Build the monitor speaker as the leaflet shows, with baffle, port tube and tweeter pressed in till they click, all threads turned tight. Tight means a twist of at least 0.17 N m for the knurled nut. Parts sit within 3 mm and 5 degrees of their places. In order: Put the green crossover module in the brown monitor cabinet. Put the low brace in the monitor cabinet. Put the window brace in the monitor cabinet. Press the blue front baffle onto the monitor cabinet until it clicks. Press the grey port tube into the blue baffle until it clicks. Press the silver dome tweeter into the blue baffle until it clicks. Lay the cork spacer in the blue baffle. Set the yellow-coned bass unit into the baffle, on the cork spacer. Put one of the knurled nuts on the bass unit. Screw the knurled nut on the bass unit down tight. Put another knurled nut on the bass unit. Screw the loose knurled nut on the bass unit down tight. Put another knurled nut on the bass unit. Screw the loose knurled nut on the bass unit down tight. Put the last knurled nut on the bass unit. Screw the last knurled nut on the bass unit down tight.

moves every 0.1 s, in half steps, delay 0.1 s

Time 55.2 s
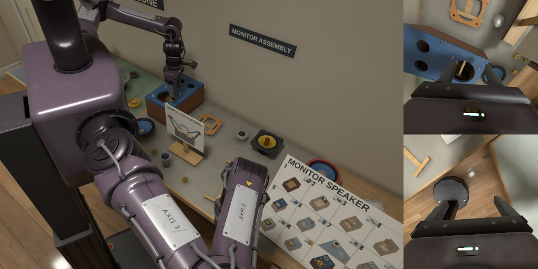C545 R522702344500600500545500411110e506608277 L473702513499600500468500405068e404607512

hold
B497503500
B489512500
B478524501
B471532501
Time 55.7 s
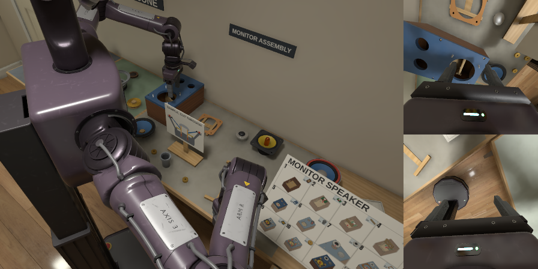C545 R520703345499600500545501411110e503608278 L470702513499600500468500405068e401607513

B469534502
B474529501
B484518501
hold
hold
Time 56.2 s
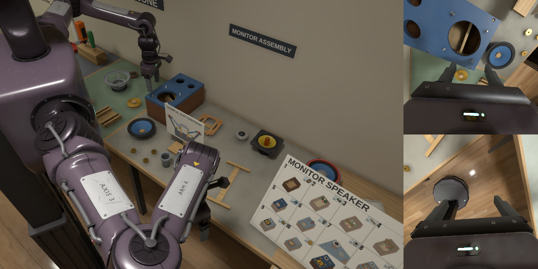C545 R498701354501600499546499411110e485608286 L447702523500600499469499405068e381607520

hold
hold
hold
hold
hold
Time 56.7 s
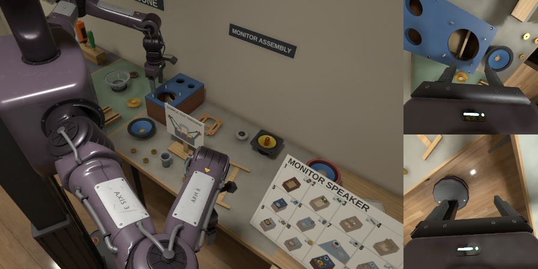C545 R501702352500600500546500411110e485608285 L451702521499600500468500405068e382607520

hold
hold
hold
L493500474
L484500451
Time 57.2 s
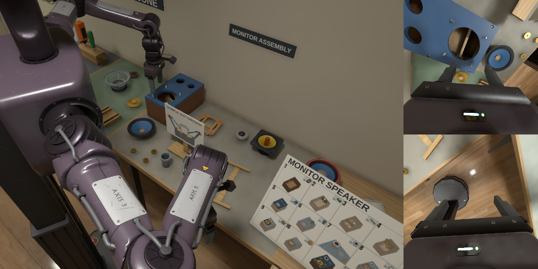C545 R501702352500600500546500411110e485608285 L451702521499600500468500405068e382607520

L481502425
L480504403
L477506387
L477508381
L477508379
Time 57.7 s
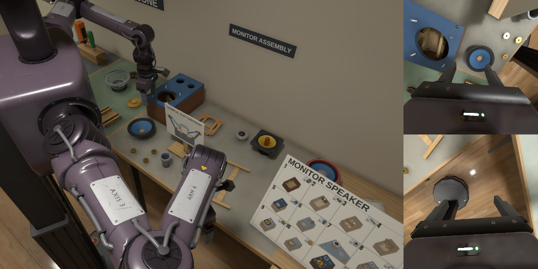C545 R501702352500600500546500411110e485608285 L445703496500600500469500405068e380608520

L477508379e558502503
L485508379e586500502
L501506382
L531508393500500500500
L562510403e648508459
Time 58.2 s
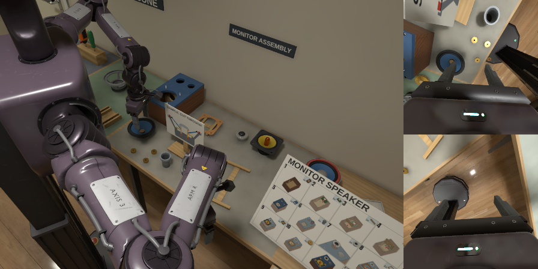C545 R501702352500600500546500411110e485608285 L442706463499600500468500405068e400610520

Re504498502 L586512418e642492444
L593520436e615496441
L576544453e580522450
L549564470e552538460
L523562487e527538475
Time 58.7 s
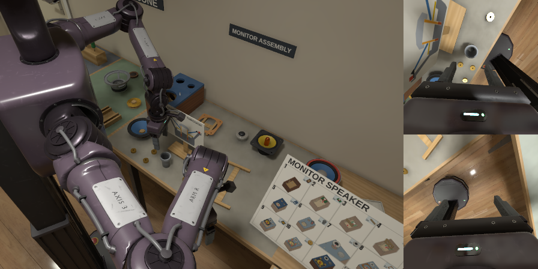C545 R501702352500600500546500411110e485608285 L464714444499600501468500405068e434612505

L506546498e506538490
L498524502e494526502
hold
L498500502
L498500500
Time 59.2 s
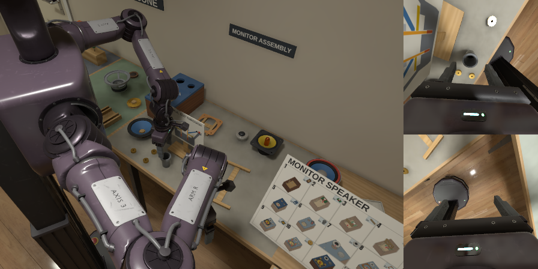C545 R501702352500600500546500411110e485608285 L466722443500600500468500405068e437620502

L498502500
L496514502
L496528502
L496536502
L496538502
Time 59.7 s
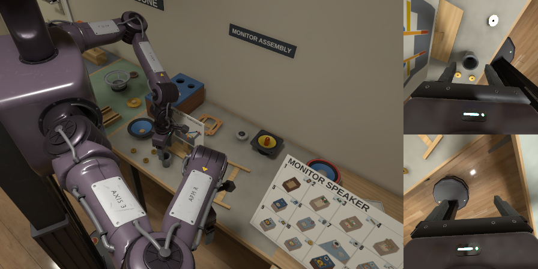C545 R501702352500600500546500411110e485608285 L466727443499600500468500405068e437622501

L498532502
L496524500
L496514500
hold
hold
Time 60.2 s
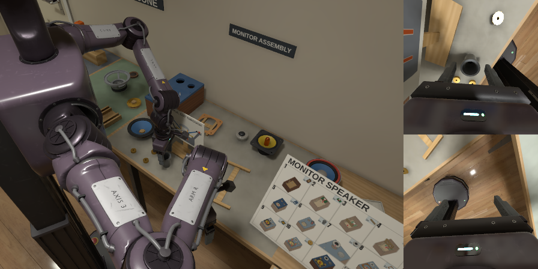C545 R501702352500600500546500411110e485608285 L466734443499600500468500405068e437626500

L498498500500500500467
hold
hold
hold
hold
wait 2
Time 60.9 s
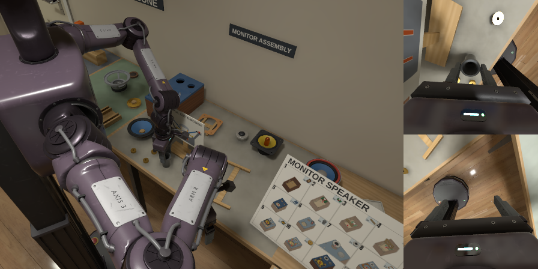C545 R501702352500600500546500411110e485608285 L466734443499600501468500405045e437626500

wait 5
L496500504
hold
hold
hold
L496474502
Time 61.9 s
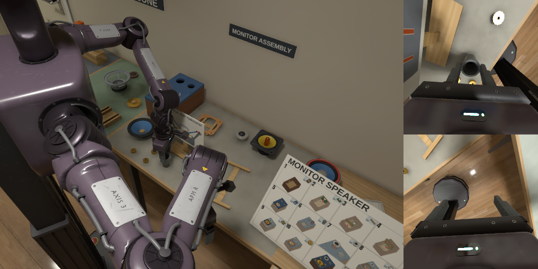C545 R501702352500600500546500411110e485608285 L466734444499600500468500405045e437626500

L496446500
L498416500
L496394502
L492380508500500500500e489416521
L483380517e481402517
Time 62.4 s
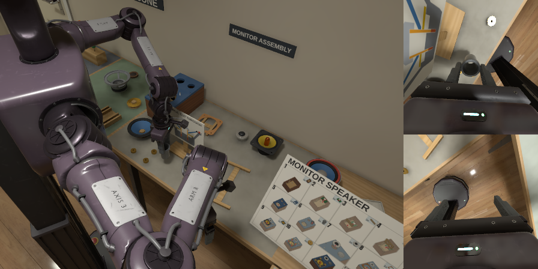C545 R501702352500600500546500411110e485608285 L466717444500600500468500405045e435617503

L456406544500502500500e443414535
L429438573e402432550
L414468592500502502500e374464556
L412490598500502502500e360496548
L425500603
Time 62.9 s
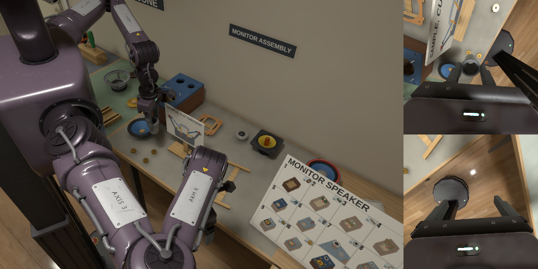C545 R501702352500600500546500411110e485609285 L453695459500600500467500406045e415598515

L443500611500502500500
L475500617
L507500622502502502500
L543500616502504502500
L571498607
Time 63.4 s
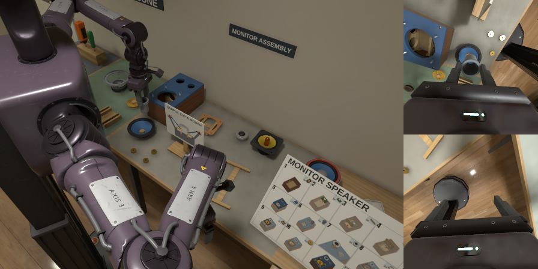C545 R500702352500600500546500411110e485608285 L442695490500600500465499406045e380603520

L582498598502502500500
L584498594502502498500
L584498592502502498500e582486494
L584498592e594484488
L586498592502502498500e599492482
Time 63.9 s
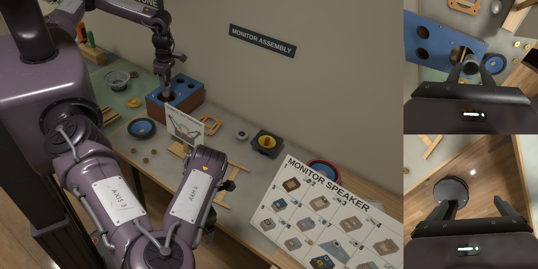C545 R501702353500600500546500411110e485608285 L465695518499600500463499407045e396600520

L586500592e609506473
L580504587500502500500
L569512573
L544526546502502498500
L519534519
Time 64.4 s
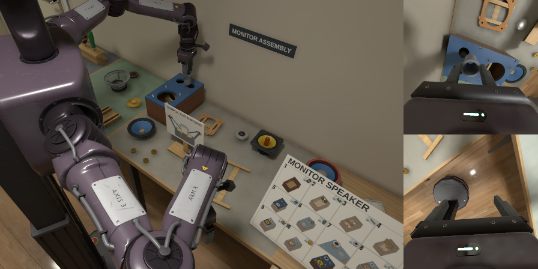C545 R501702353500600500546500411110e485608285 L487697542499600499462499408045e424602511

L500524504
hold
hold
hold
L498500498
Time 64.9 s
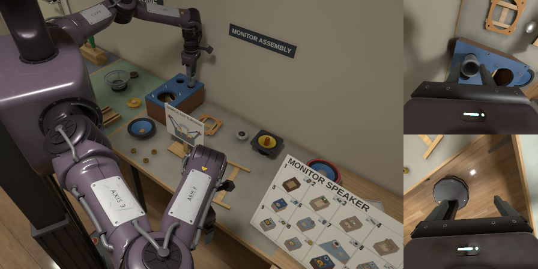C545 R501702352500600500546500411110e485608285 L490702545500600500461500408045e428606509

hold
hold
L496498496
hold
hold
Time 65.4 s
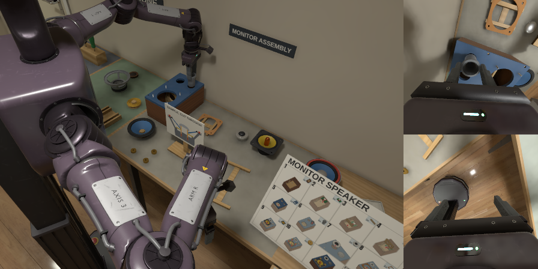C545 R501702352500600500546500411110e485608285 L490702545500600500461500408045e429606509

hold
L496502498
L496506500
L494508500
L496510498
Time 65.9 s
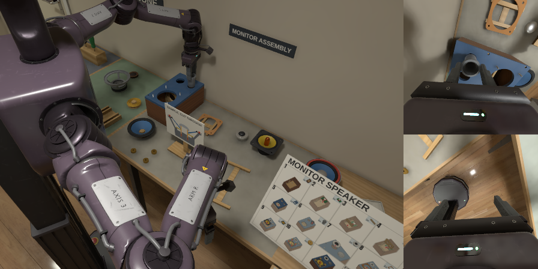C545 R501702352500600500546500411110e485608285 L490703545500600500461500408045e429607509

L496510498
L496510498
L496508498
hold
hold
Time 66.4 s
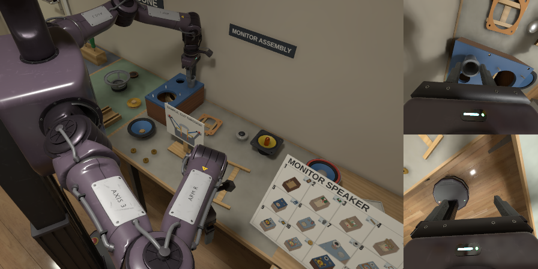C545 R501702352500600500546500411110e485608285 L490706545500600500461500408045e429609509

hold
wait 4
L496510498
L496524498
L496530498
L496530498
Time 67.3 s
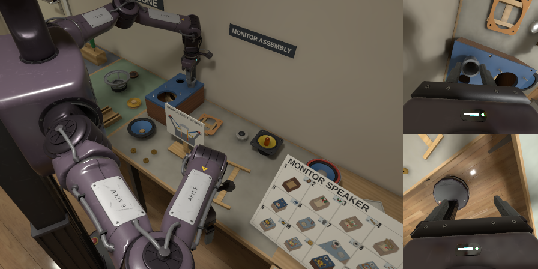C545 R501702352500600500546500411110e485608285 L490709545500600500461500408045e430610508

L498528500
L496526498
L496518498
L496514498
L496514498
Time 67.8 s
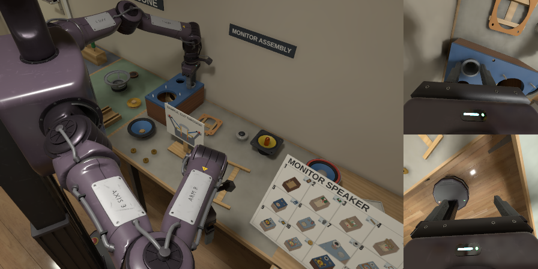C545 R501702352500600500546500411110e485608285 L490716545500600500461500408045e432615507

L496518498
hold
hold
hold
hold
L494506498
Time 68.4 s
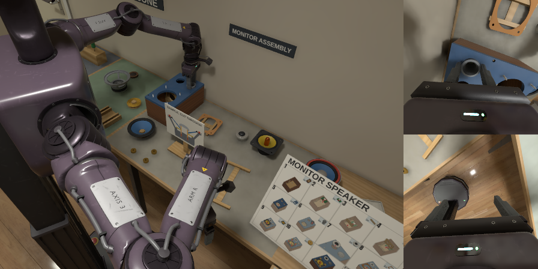C545 R501702352500600500546500411110e485608285 L490716545500600500461500408044e433616506

L494498498500502500513
hold
L496496498500500500500
hold
hold
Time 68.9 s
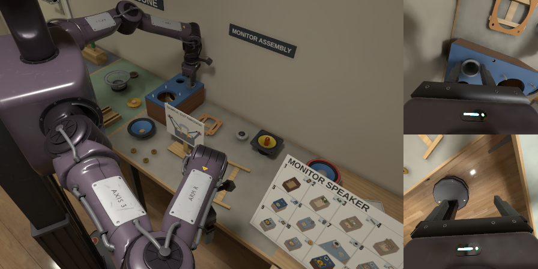C545 R501702352500600500546500411110e485608285 L490716545500600500461500408049e432615507

hold
hold
hold
L494480496
L491460488500500500522
L480454465500498500500
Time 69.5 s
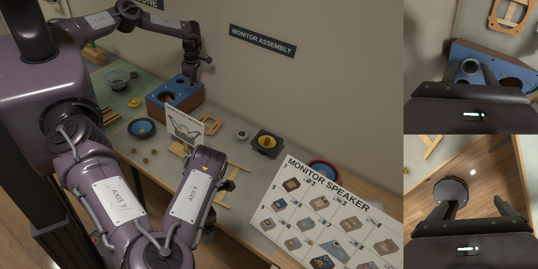C545 R501702352500600500546500411110e485608285 L490713544500600500461500408057e431614507

L467458437500494500500
L456466418500494500500
L452476408500494500500
L456482410498494500500
L462486422498496500500
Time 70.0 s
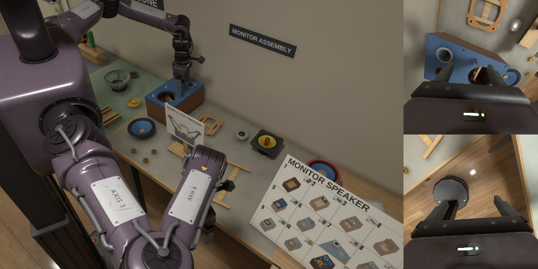C545 R501702352500600500546500411110e485608285 L480704525500600501466501406079e414605516

L473490441498496502500
L480492459
L489496478
hold
L496500498500500500500
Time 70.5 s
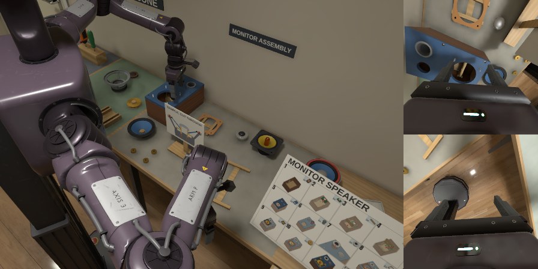C545 R501702352500600500546500411110e485608285 L475702513500600500468500405079e407604518

hold
hold
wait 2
L500500500
hold
hold
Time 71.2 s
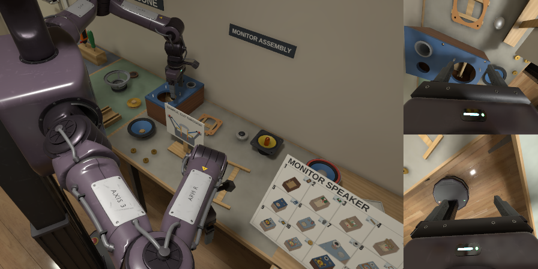C545 R501702352500600500546500411110e485608285 L475702513499600500468500405079e407604518

hold
B502499500
B508495500
B518489501
B527483501
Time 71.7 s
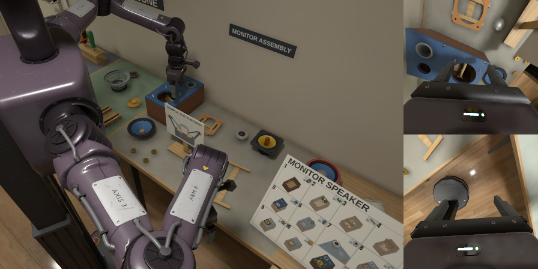C545 R502701352500600500546500411110e486608285 L476702513500600500468500405079e408604518

B535479500
B540476500
B544473501
B545472501
B544473501
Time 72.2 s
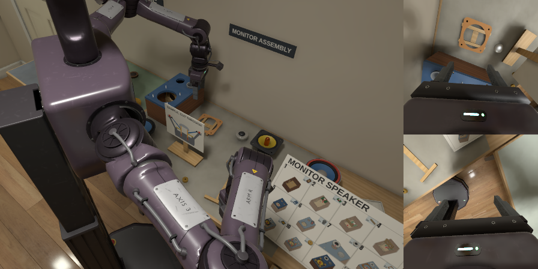C545 R529702351500600500546500411110e510608284 L502702512499600500468500405079e431604516

B541475500
B536478500
B530482500
B522487501
B513492501
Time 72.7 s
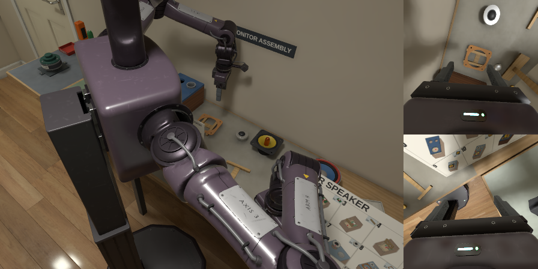C545 R553702349499600500546500411110e535608282 L526702510499600500468500405079e456604515

hold
hold
hold
hold
hold
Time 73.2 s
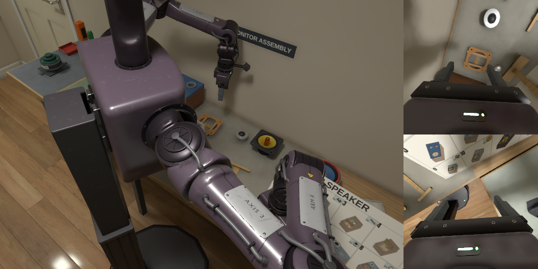C545 R554702349500600500546500411110e538608282 L526701510500600500469500405079e459604514

hold
L500500500
hold
hold
L511502481
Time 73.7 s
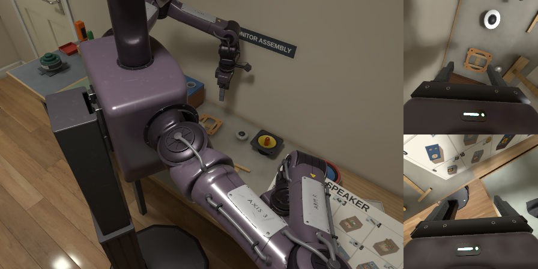C545 R555702349500600500546500411110e539608282 L528702510499600500468500405079e460604514

L534508460
L555514437
L569520421
R500500498 L572536415
L565556421500500498500
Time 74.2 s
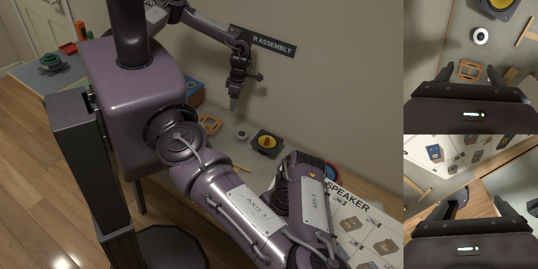C545 R555702349500600500546500411110e539608282 L541706495499600500468500405079e472606510

L542578446
L519592473
L506580494
L498554502
L496526502
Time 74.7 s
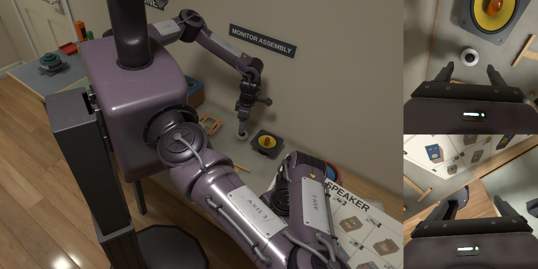C545 R555702349500600500546500411110e539608282 L550727485500600500469500405079e488618500

hold
hold
hold
hold
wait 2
L498498502
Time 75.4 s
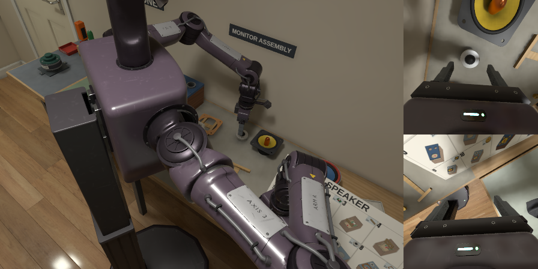C545 R555702349500600500546500411110e539608282 L550729485500600500468500405079e488620500

hold
hold
hold
L498516500
L500532502
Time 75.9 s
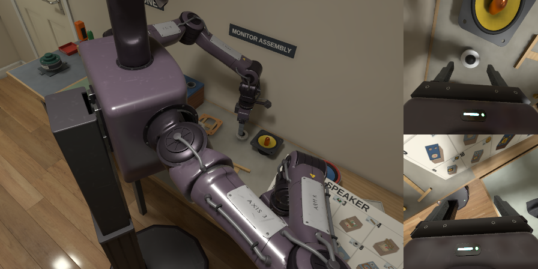C545 R555702349500600500546500411110e539608282 L550730485500600500468500405079e488620500

L500536502
L500534500
L498532500
L496528500
L496514500
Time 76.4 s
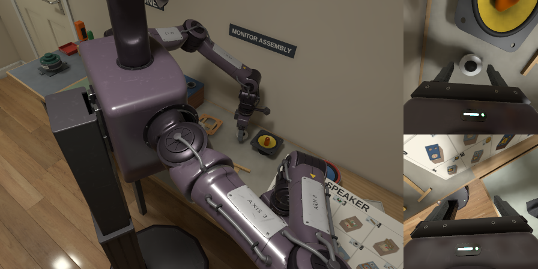C545 R555702349500600500546500411110e539608282 L550740485500600500468500405079e490626496

hold
hold
L498498502500500500466
hold
hold
hold
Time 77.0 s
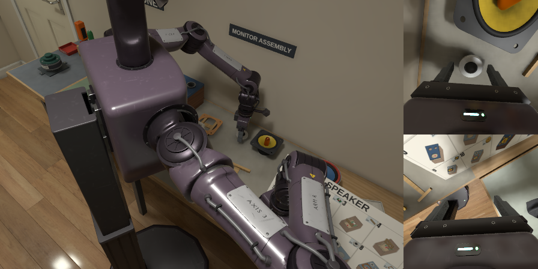C545 R555702349500600500546500411110e539608282 L550741485500600500468500405079e491627496

hold
hold
hold
hold
hold
hold
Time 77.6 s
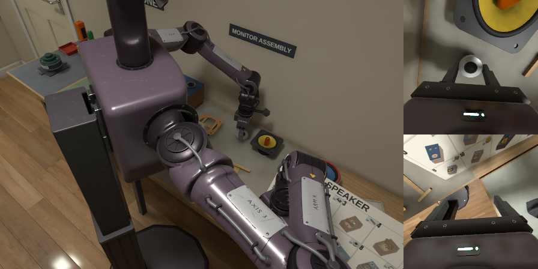C545 R555702349500600500546500411110e539608282 L550741485500600500468500405056e491627496

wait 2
L496476500
L496450500
L498422500e491454518
L498400500e487442521
L494386502e485436521
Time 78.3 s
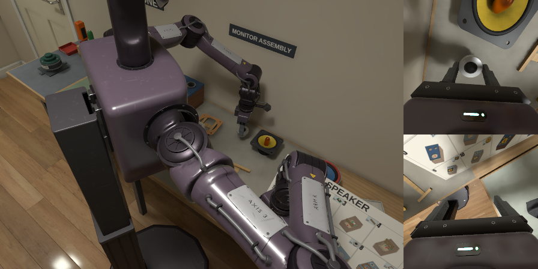C545 R555702349500600500546500411110e539609282 L550731485500600500468500405056e489621499

L488384509
L465400530
L440424553500502500500
L421456570
L411484580500502500500
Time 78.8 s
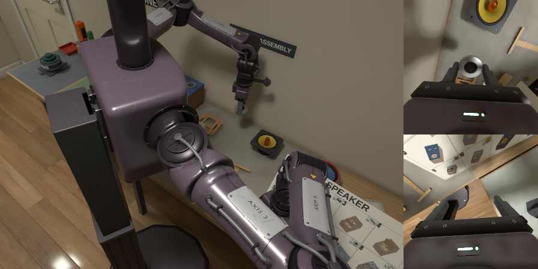C545 R555702349500600500546500411110e539608282 L543703491500600500468501405056e476605508

L408498584500504500500
L410498582
L409498580500502502500
L409498580500502502500e424496507
L409498580500502500500
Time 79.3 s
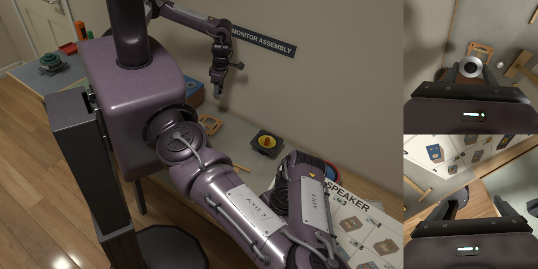C545 R555702349500600500546500411110e539608282 L519702514500600500465500406056e450605516

L409498580500502500500
L409498580500502500500
L409498580500502500500
L409498580502504500500
L413500578
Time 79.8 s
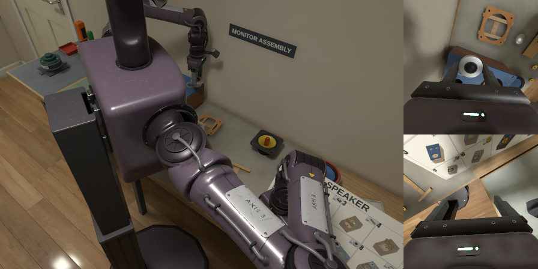C545 R555702349500600500546500411110e539609282 L494702537501600499463500407056e429606515

L421506572500502502500
L433514559500502502500
L458524536
L483530513
L496520502
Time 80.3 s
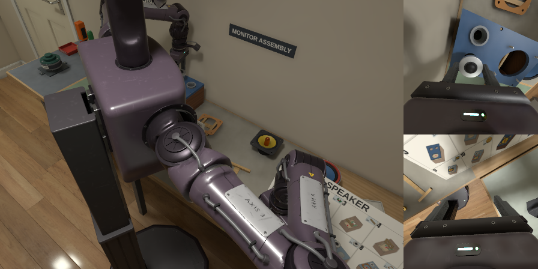C545 R554702350500600500546500411110e539609282 L475706555500600500461500408056e421609514

hold
hold
hold
hold
hold
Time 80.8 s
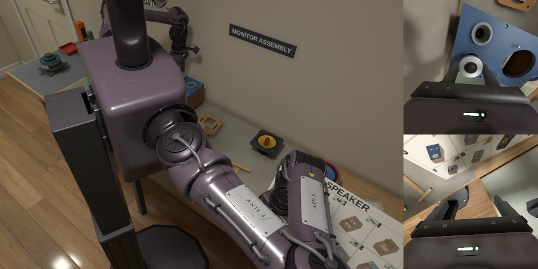C545 R554702349500600500546500411110e539609282 L475708556500600500461500408056e422609514

L500498494
L502496492
Le504494502
hold
hold
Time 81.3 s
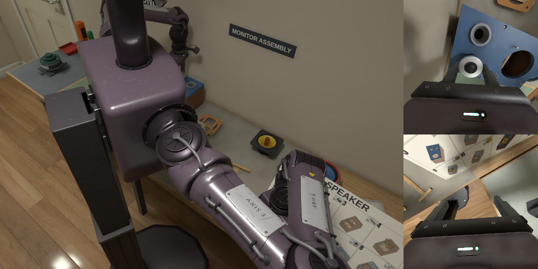C545 R555702349500600500546500411110e539608282 L475708555500600500461500408056e421609514

hold
L500500498
L500504498
L498506498
L498508498
L498508498
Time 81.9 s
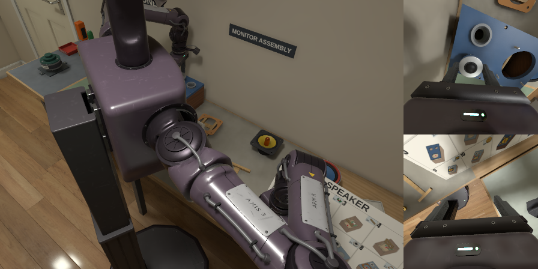C545 R555702349500600500546500411110e539608282 L475710556500600500461500408056e422609514

L500508498
L500508498
L498508496
L498508496
L500508496
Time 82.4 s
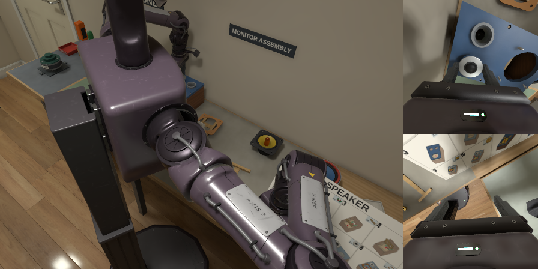C545 R555702349500600500546500411110e539608282 L475713556500600500461500408056e423609514

L500508498
L500506498
L500508498
L498506498
L498496498
